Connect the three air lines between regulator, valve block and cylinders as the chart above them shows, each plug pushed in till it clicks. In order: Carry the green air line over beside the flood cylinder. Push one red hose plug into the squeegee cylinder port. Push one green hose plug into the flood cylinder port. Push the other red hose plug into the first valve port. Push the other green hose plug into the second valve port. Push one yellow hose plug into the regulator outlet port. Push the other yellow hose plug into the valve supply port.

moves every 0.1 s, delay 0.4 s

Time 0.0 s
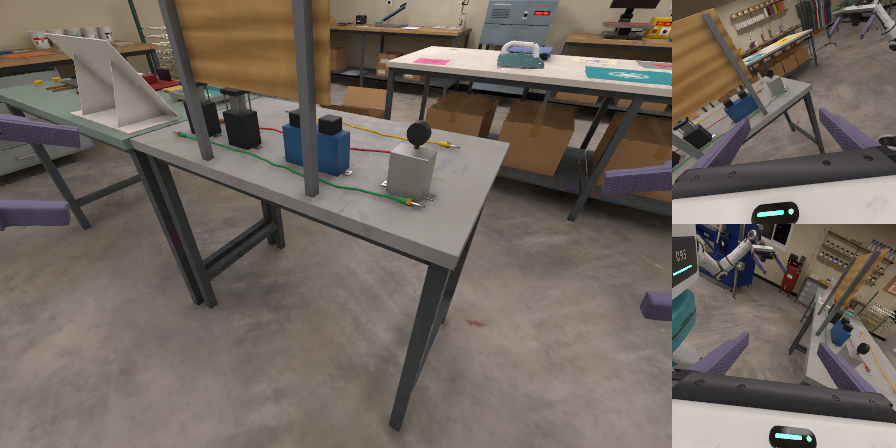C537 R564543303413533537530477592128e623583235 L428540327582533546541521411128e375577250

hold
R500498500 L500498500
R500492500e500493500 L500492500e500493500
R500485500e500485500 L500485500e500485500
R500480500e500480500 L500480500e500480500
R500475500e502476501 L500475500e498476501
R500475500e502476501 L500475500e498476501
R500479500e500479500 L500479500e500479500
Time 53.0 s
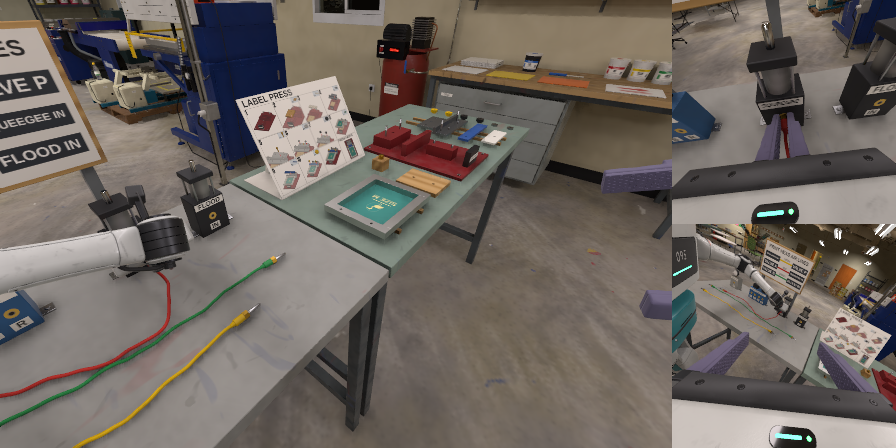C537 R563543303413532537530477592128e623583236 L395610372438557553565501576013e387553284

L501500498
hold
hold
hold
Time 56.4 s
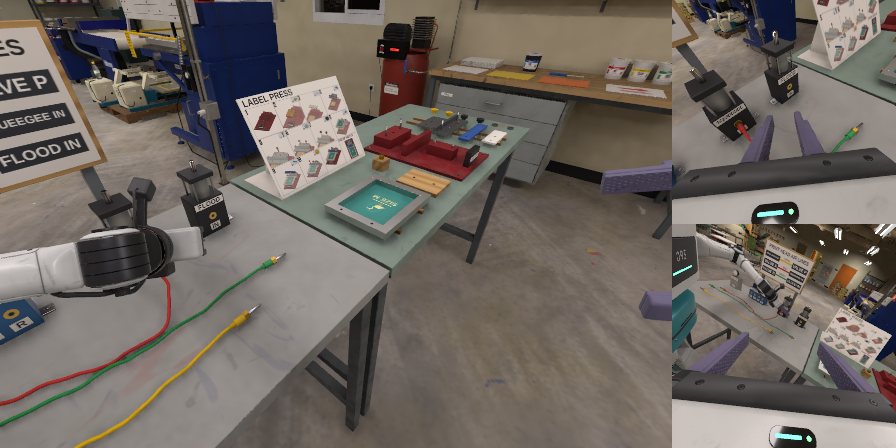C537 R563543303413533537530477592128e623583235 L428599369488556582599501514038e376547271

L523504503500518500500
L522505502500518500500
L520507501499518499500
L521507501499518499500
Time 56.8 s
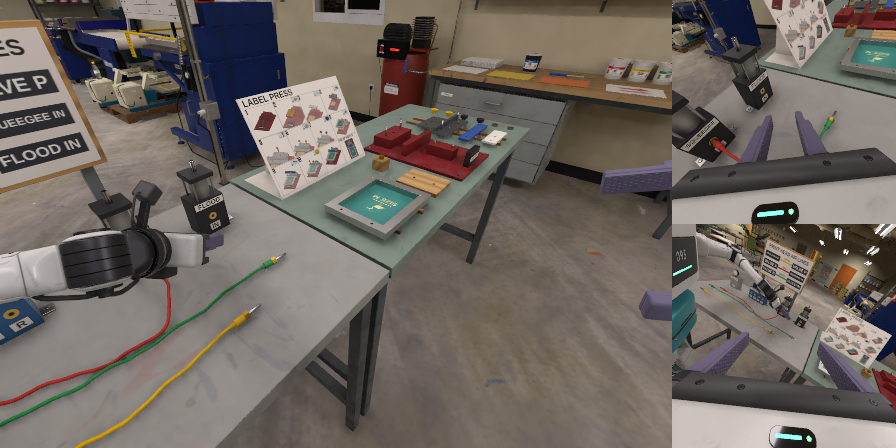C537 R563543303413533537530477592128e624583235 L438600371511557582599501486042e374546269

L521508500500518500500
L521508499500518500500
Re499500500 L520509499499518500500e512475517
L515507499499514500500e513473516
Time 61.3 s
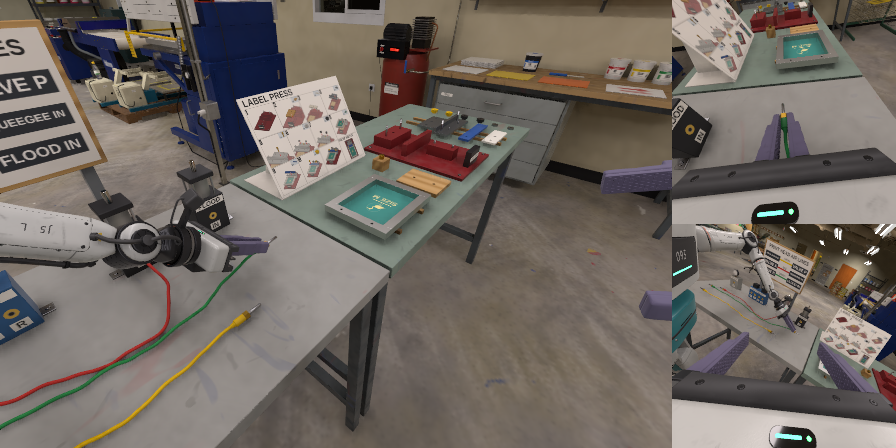C537 R563543303413533537530477592128e623583235 L460610378547557568582500443013e393524287

L492497506499481500500e511500508
L493498506500481500500e510506509
L494498506500481500500e509512509
L493499506500481500500e510515510
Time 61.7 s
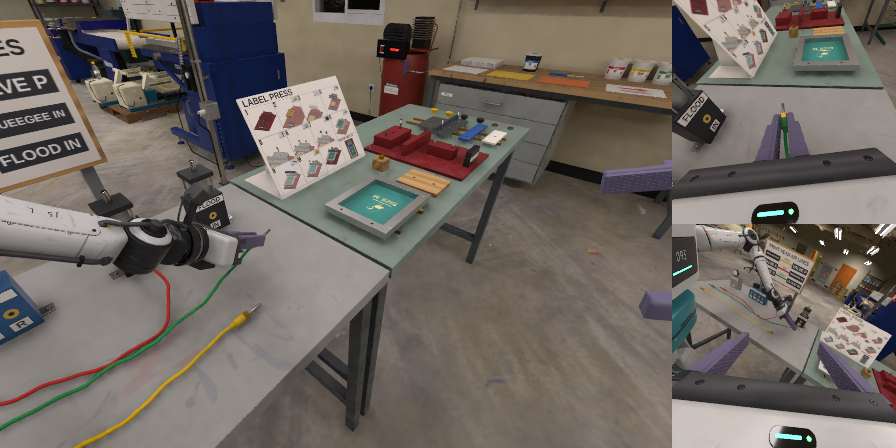C537 R563543303413533537530477592128e623583235 L457607381530557577593500463013e397520289

L493499506500481500500e511518511
L493499505501481500500e511521511
L493500505500481500500e514519511
L493500505500481500500e520514512
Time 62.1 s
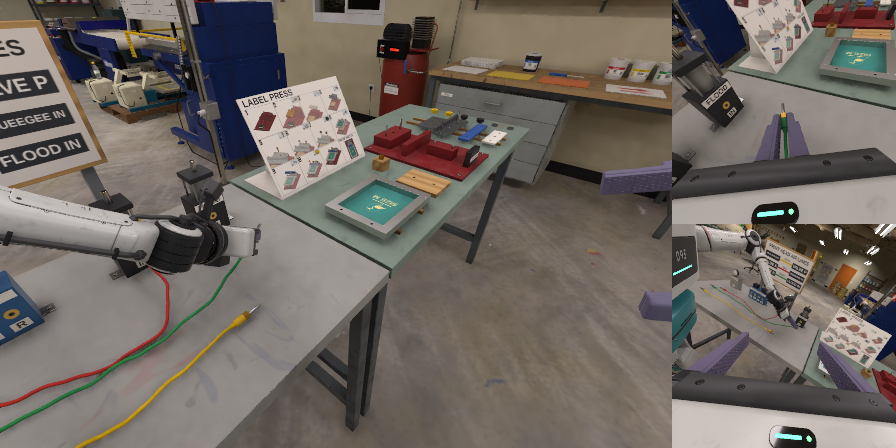C537 R563543303413533537530477592128e623583235 L454606383507557582600500492013e401524293

L493500505500481500500
L493500504501481500500
L493501504500481500500
L492502505500481500500
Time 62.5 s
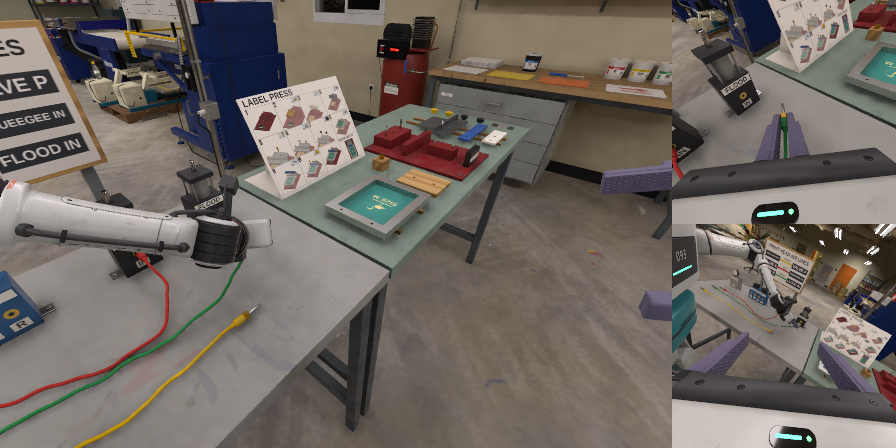C537 R563543303413533537530477592128e624583235 L451606386483558580598500521013e407532297

L491502505500481500500
L491502506501481501500
L489505507500482501500
L488507509500483500500
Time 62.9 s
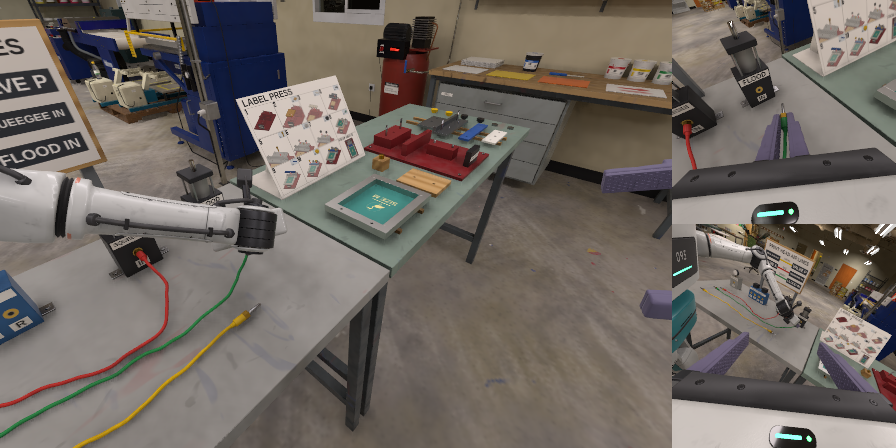C537 R563543303413533537530477592128e624583235 L448607388461558572588500548013e419535302

L490506507501489500500
L493505504501495500500
hold
hold
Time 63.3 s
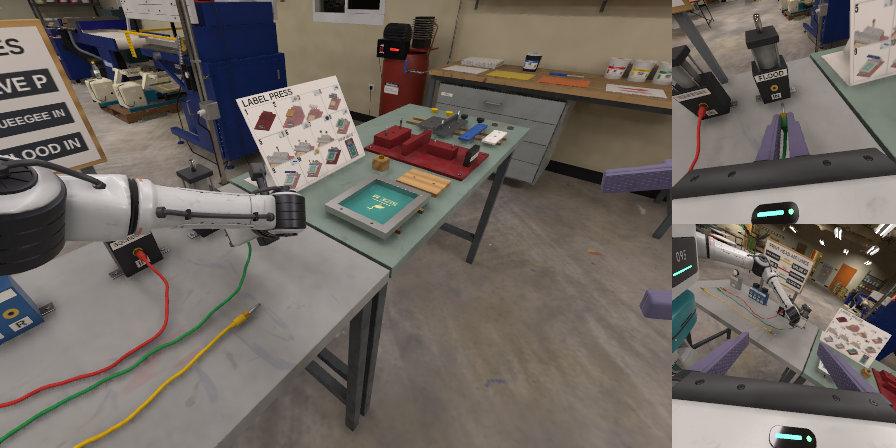C537 R563543303413533537530477592128e623583235 L443608390442557558571501571013e432542305

L500499501
hold
hold
L500500500
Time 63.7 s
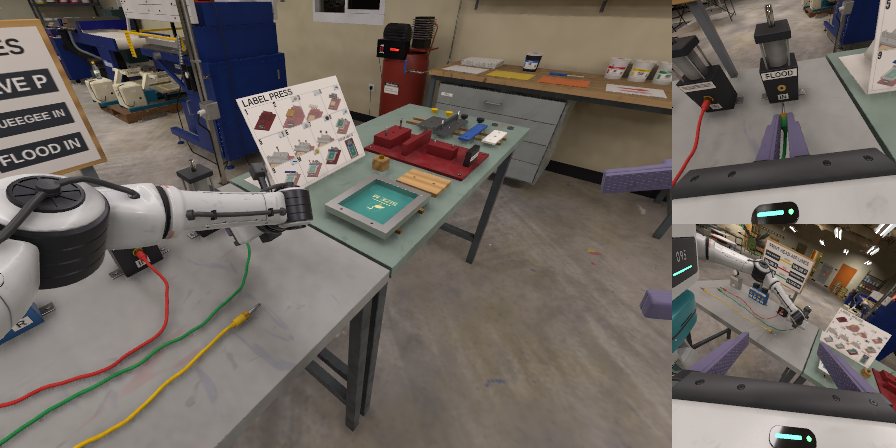C537 R563543303413533537530477592128e624583235 L441610392438557553565500576013e435544305

hold
L499500500
L493500506
L486500513499500499500
L483500515
L484500514
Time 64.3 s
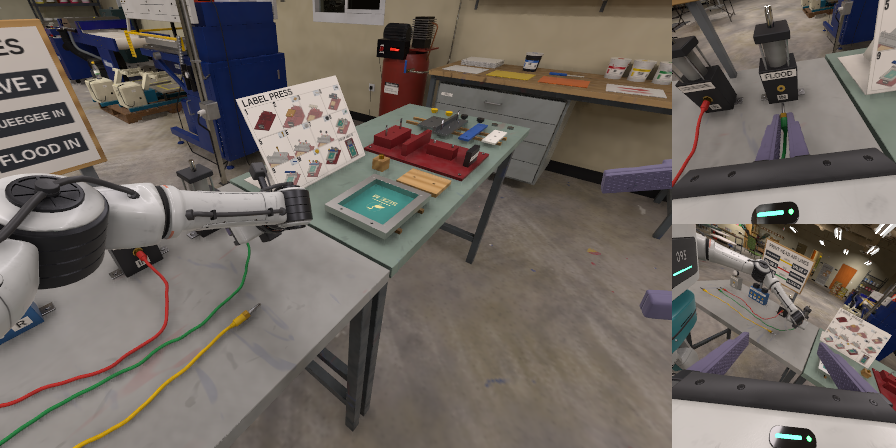C537 R563543303413533537530477592128e623583235 L440610392438557554565500576013e434544305

L487500511
L490500509
L490500509
L489500510
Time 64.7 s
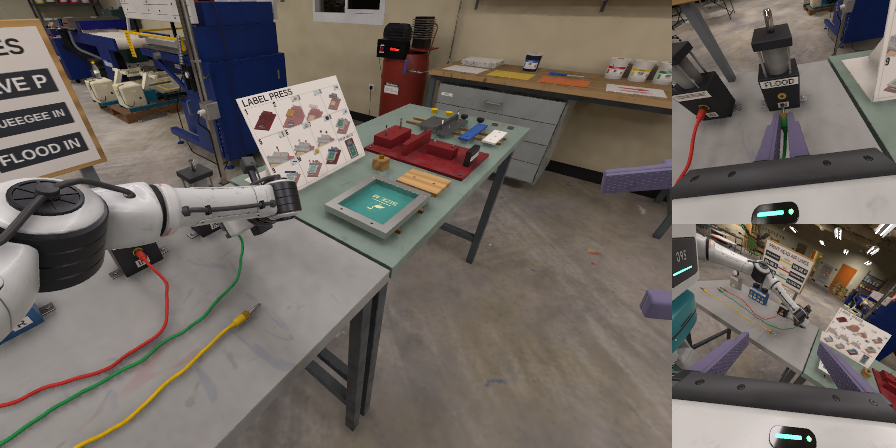C537 R563543303413533537530477592128e624583235 L434610398438558553565500576013e434545305

L487500511
L484499513
L481500515
L479500516
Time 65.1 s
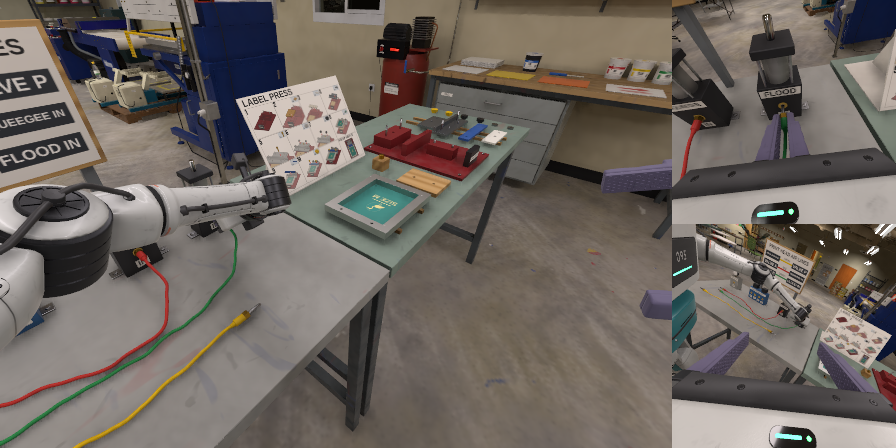C537 R563543303413533537530477592128e623583235 L429610402438558553565500576013e435547305

L479500516
L481500515
L492500506
L497500501
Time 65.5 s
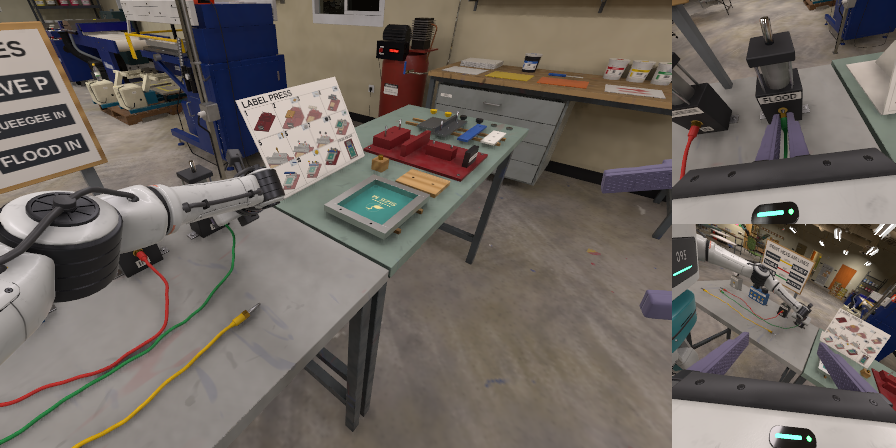C536 R563543303413532537530477592128e623583237 L427610405439561551565501576013e436549306

L500500499
L501500498e499497500
L502500498e502496500
hold
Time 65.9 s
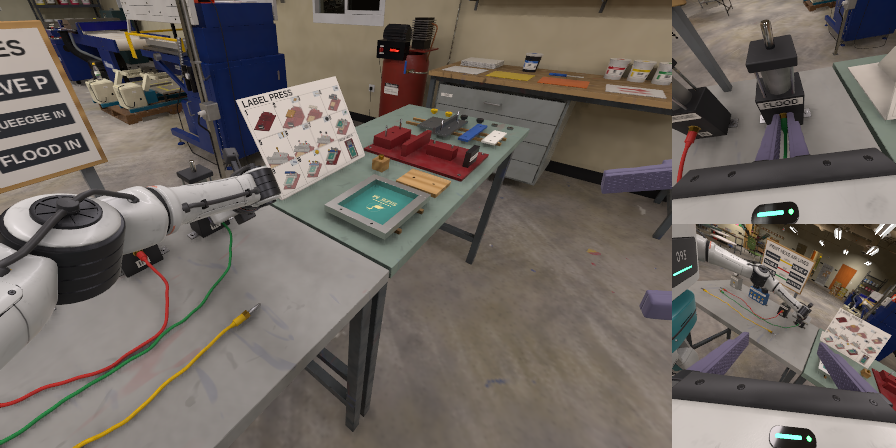C537 R563543303413533537530477592128e623583235 L425610405439559552565500576013e436549305

hold
hold
L502500498500500500515
hold
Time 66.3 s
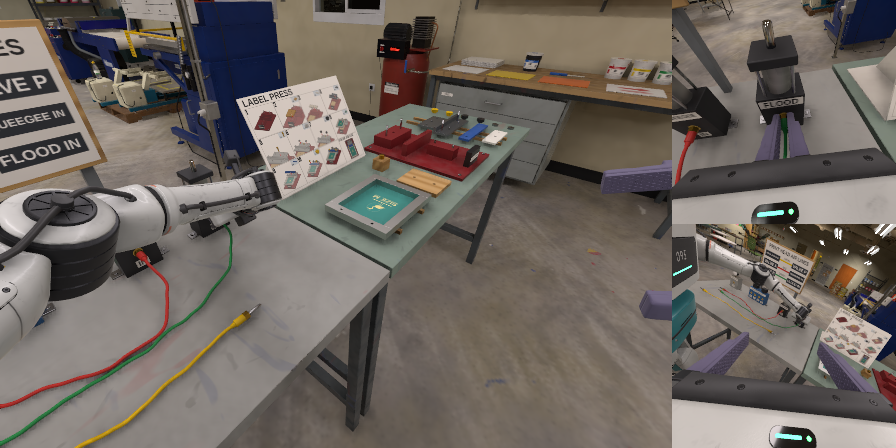C537 R563543303413533537530477592128e623583235 L426611405438558553565500576013e436548305

hold
hold
hold
hold
hold
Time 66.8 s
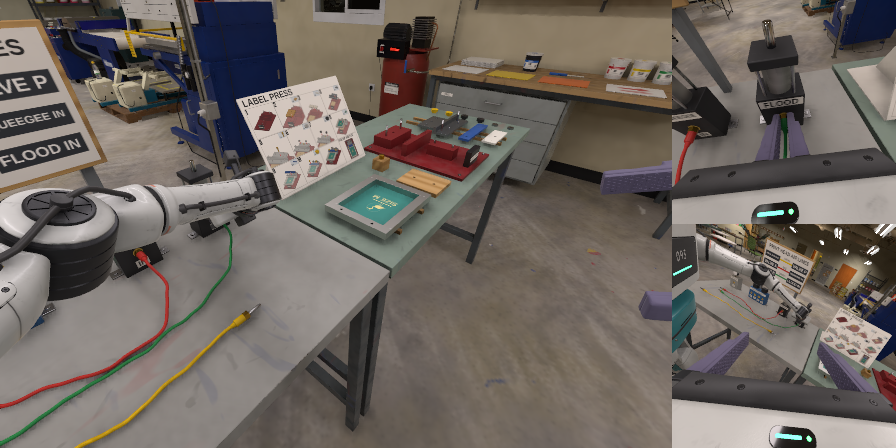C537 R563543303413533537530477592128e623583235 L426611405439558553565500576021e435548305

hold
R499507511498502499493 L507490495500502500500
R498516523497504499481 L514479489500505500500
R498523532495506499500 L518470483500509500500
R497527538494508498469 L519468478499512500503
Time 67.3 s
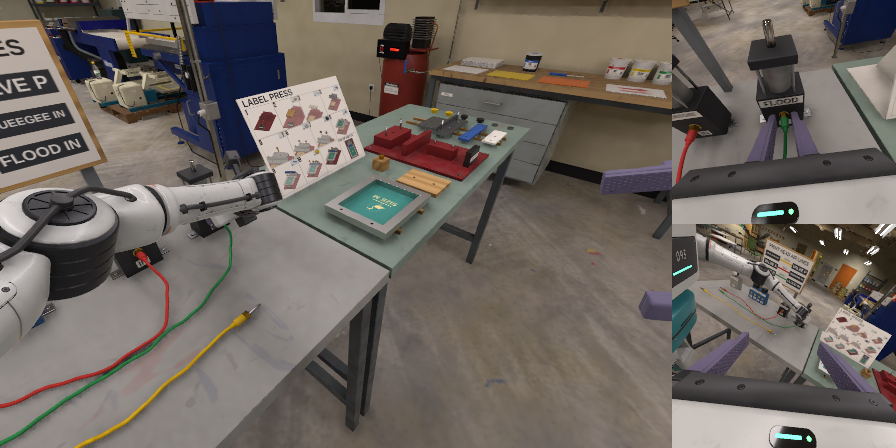C537 R563543303413533537530477592128e623583235 L426610405438558553565500576028e435548305

R497528541494508497500 L516472477500515500500
R497529543494508498488 L513479478500517500504
R497530543494509498500 L509484479499518500500
R497530543494509497487e491503519 L508487480499518500500e465483481
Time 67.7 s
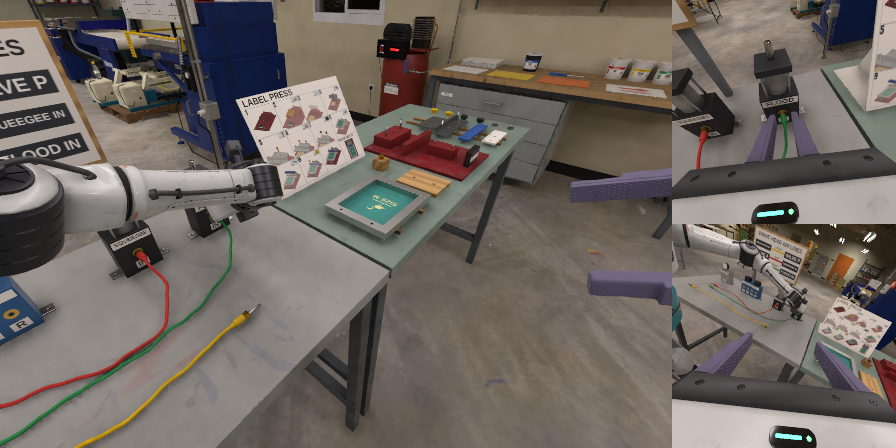C537 R562553316417537541537483591097e623583238 L433599398446558561575500567028e423536303

R497529543494509497500e488503522 L507489479500518500500e466486480
R497529543494509498488 L507490480500518500503
R497530543494509498500 L506490480500518500500
R497530542494509497489 L507489479500518500500
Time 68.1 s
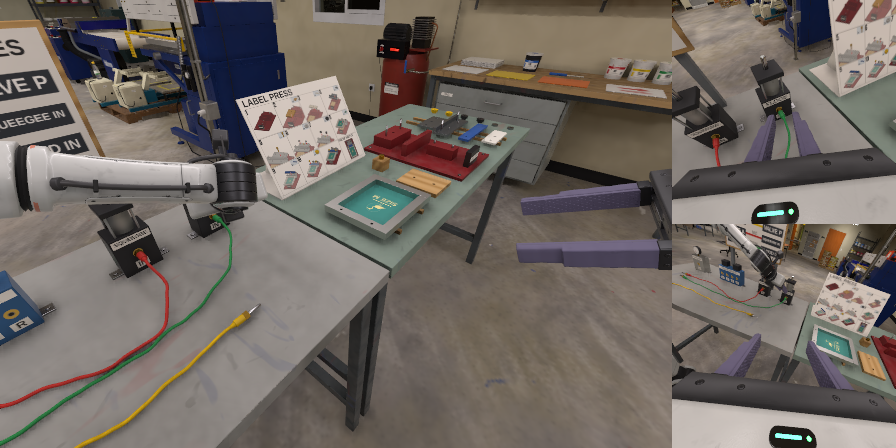C537 R561566335423544547547490588072e620582245 L438591388464558573590500544032e406527296

R497528541494509497500 L507489479500518500500
R498526538495508498495 L507490479499518500504
R498520529496506499500 L507490479499517500500
R499513519497505499500 L508489479500518500500
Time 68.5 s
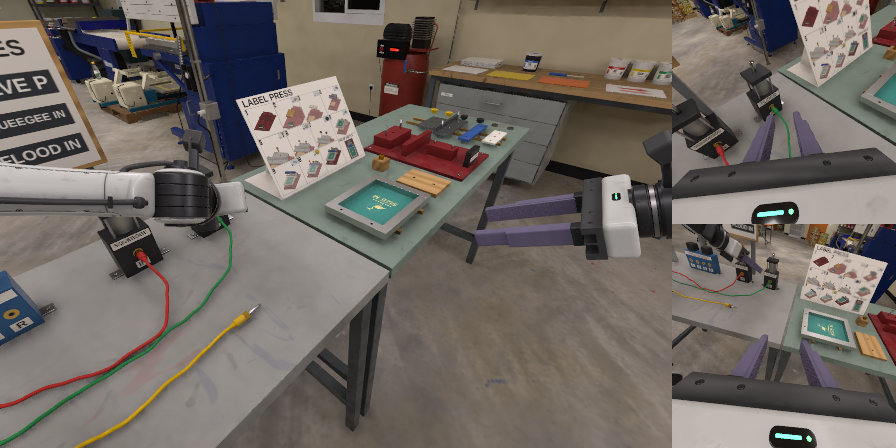C537 R560579353431552551557496582049e614583255 L441587379485557581598500518035e391524286

R500506510 L508489478500518500500
R500502503 L507490477500518500503
L507490477500518500500
L507490477500518500500e483510471
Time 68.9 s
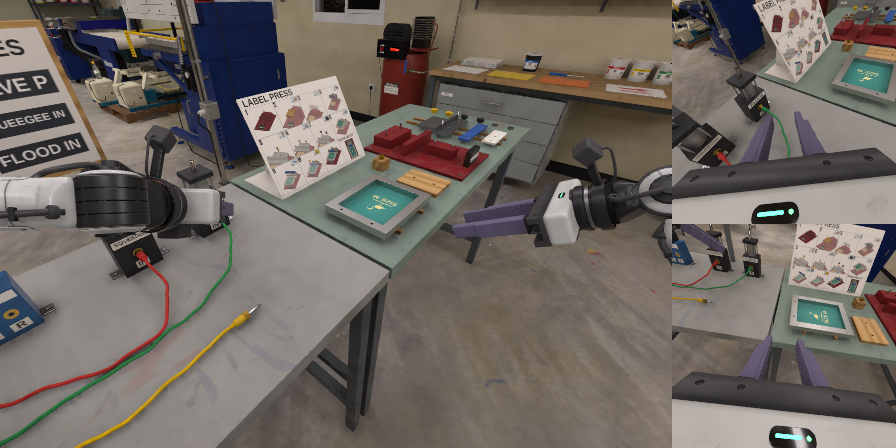C537 R559588366437557553564501577044e609582263 L445582370507558581600500491039e379525273

L507490477499518500500e485511473
L507490478500517500500
L506490482501515500500
L505494487500511500503
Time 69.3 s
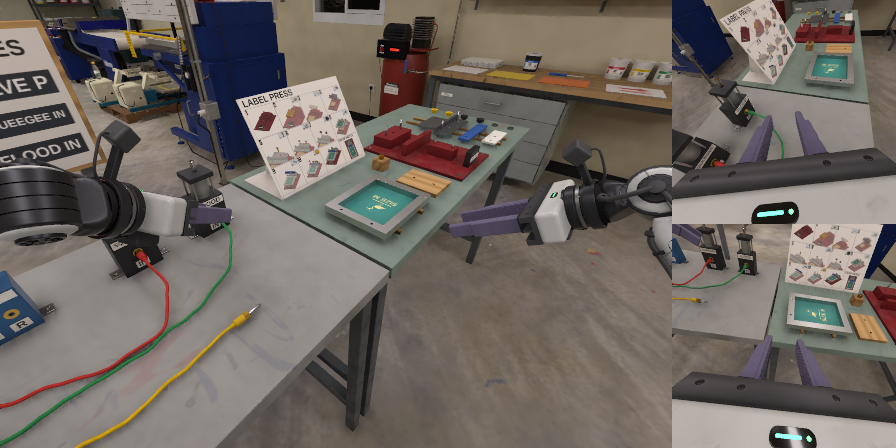C537 R559588367437557553565500576044e609582263 L448577360529558577593501464042e371528260

L503497493499506500500
hold
L500500500500500500500
hold
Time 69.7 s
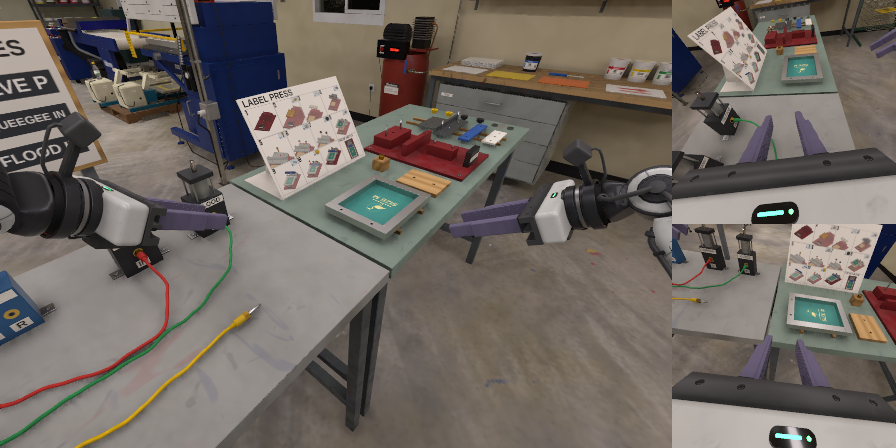C537 R559588367437557553565500576044e609582263 L450573351545557569583500445042e367531252

hold
hold
B500500501
B500500506
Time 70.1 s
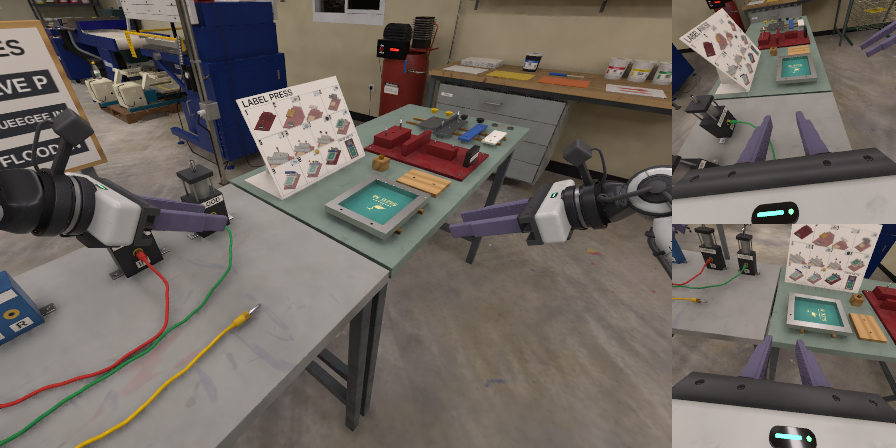C537 R559588367437557553565500576044e609582263 L451573351546557568583500444045e367531252

B500500513
B500500519
B500500525
R499500500 L499500500 B500500532
B500500538
B500500544
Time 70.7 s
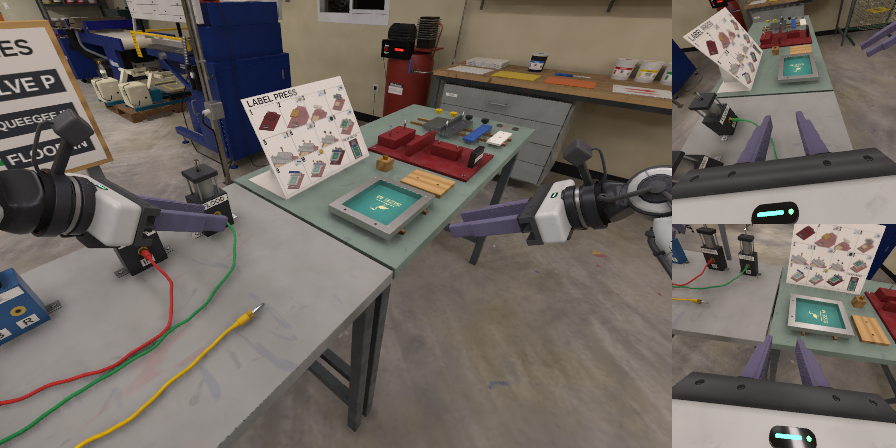C537 R559588367437557553565500576044e608582264 L450573351546558568583500444045e366531250

R499500500 L499500500 B500500549
B500500554
B500500559
B500500564
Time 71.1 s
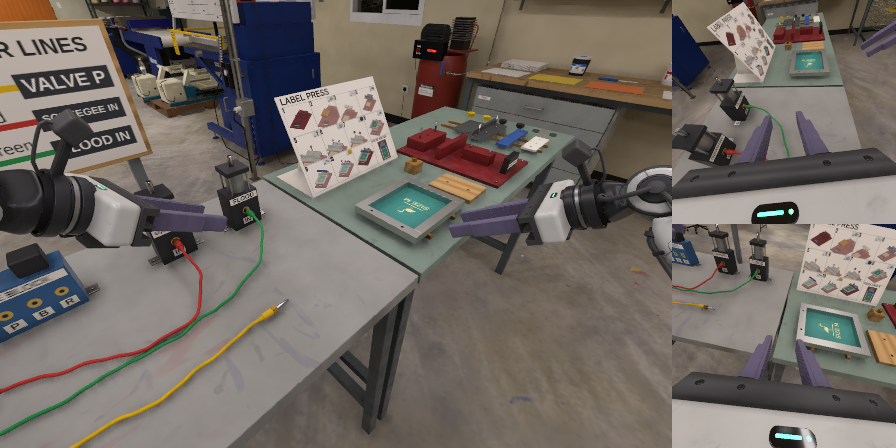C537 R559588367437557553565500576044e607582265 L450573351546557568583500444045e366532249

R499499500 B500500568
B500500571
B500500575
R500500500 B500500578
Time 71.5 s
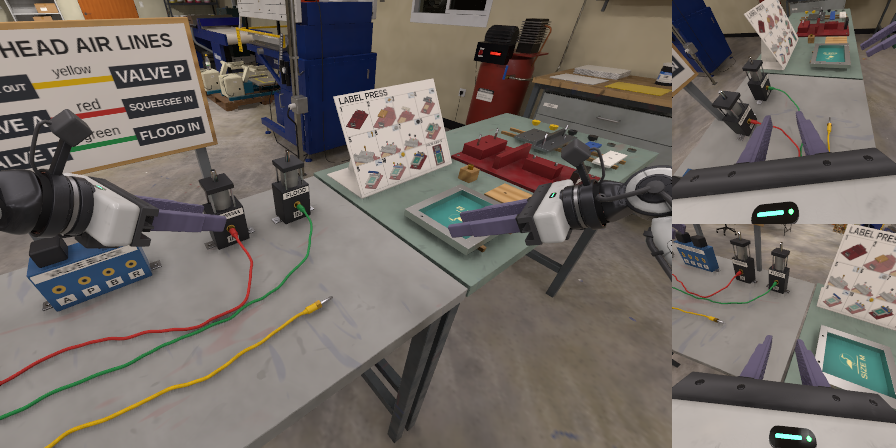C537 R558589367437557553565500576044e607582266 L450573351546557568583500444045e365532248

L499500499 B500500580
B500500581
R500500500 B500500582
B500500583
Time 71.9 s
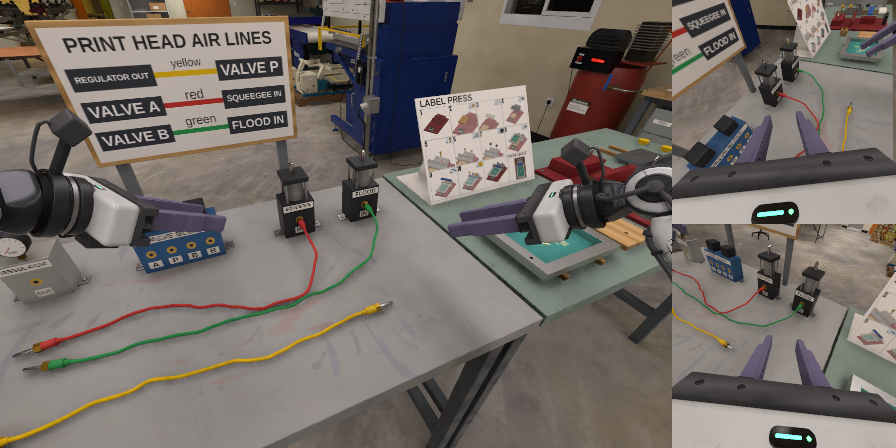C537 R558588367437557553565500576044e608582264 L450573351546557568583500444045e366532251

B500500584
B500500584
B500500582
B500500581
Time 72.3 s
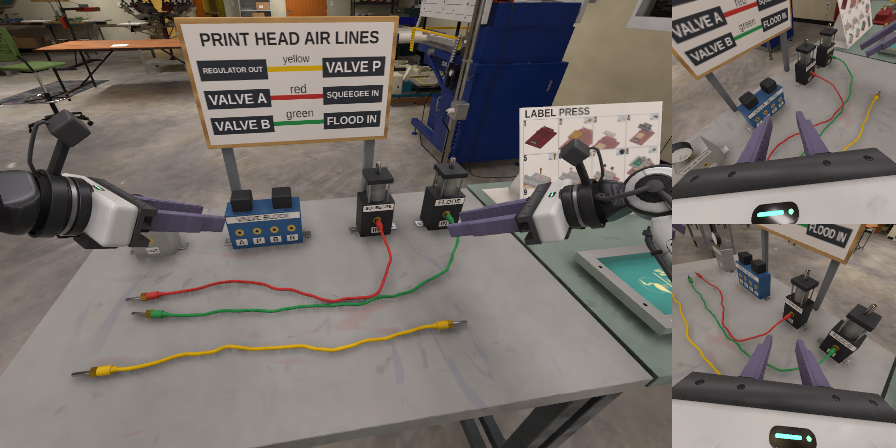C537 R558588367437557553565500576044e607582267 L450573351546557568583500444045e365532246

B500500579
B500500577
B500500574
B500500571
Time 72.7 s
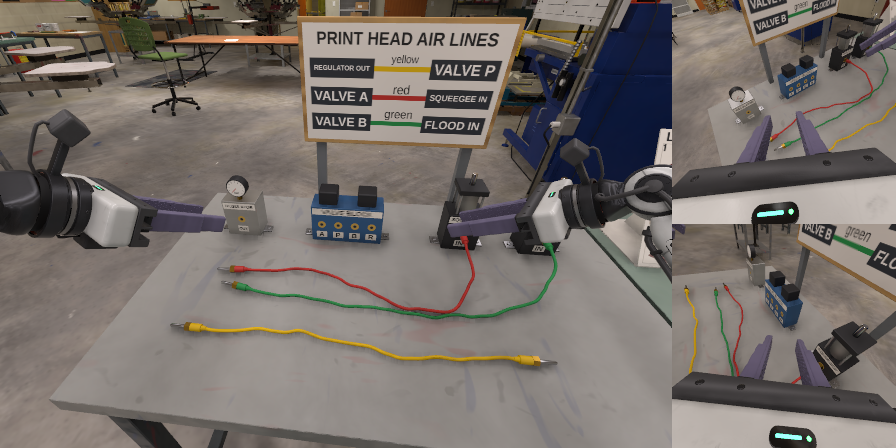C537 R558588367437557553565500576044e607582267 L450573351546557568583500444045e365532247

B500500567
B500500563
R501500500 L501500501 B500500558
B500500553
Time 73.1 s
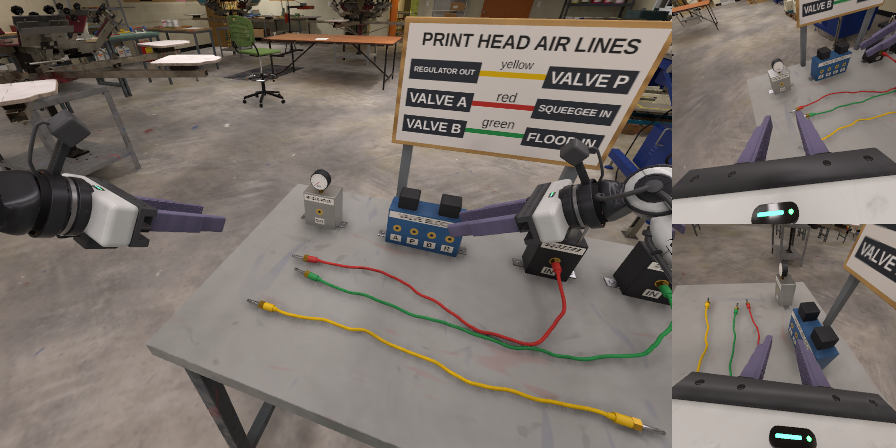C537 R558588367437557553565500576044e607582267 L450573351546557568583500444045e365532247

B500500548
B500500542
B500500536
R501500499 B500500530
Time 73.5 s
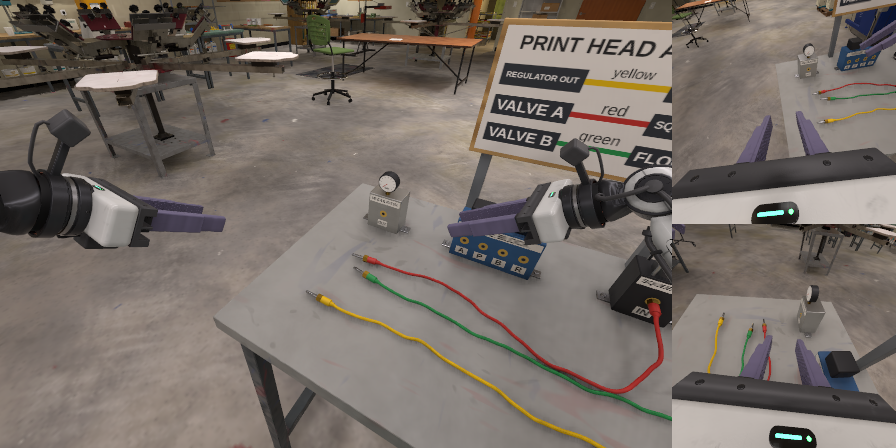C537 R558588367438557553565500576044e607582266 L450573351546557568583500444045e366532249

L501500500 B500500524
B500500518
R502500500 L502500500 B500500511
B500500505
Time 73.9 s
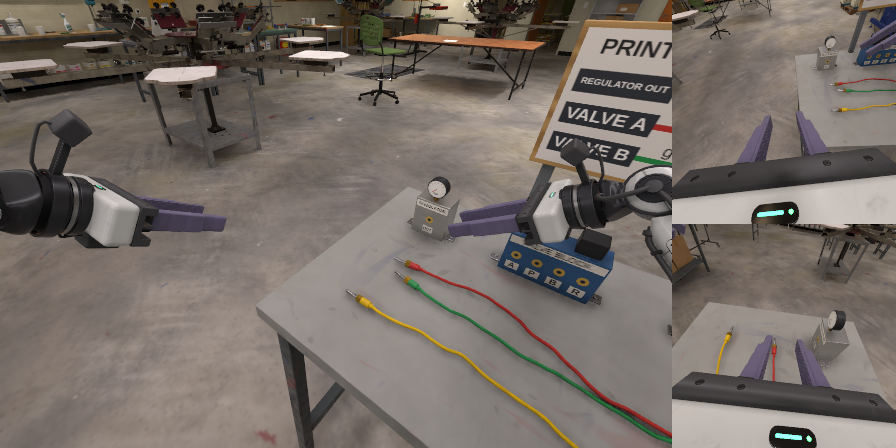C537 R558588367438557553565500576044e608582265 L450573351546557568583500444045e366532250

R501500500
hold
hold
R500512500500499500500
